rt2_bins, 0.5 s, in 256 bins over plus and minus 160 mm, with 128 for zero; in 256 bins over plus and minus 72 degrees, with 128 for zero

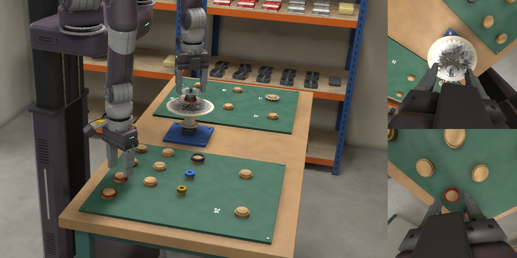R 267 -378 40, 1 0 -100, 91 -42 0, 57. L 343 -25 158, 1 0 -100, -83 -56 -1, 67. Base. Camera 863 -1600 793, -28 86 -42, 95 32 4

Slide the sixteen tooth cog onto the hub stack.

0 128 129 128 128 128 128 101 127 130 128 128 128 128 103 128 128 128
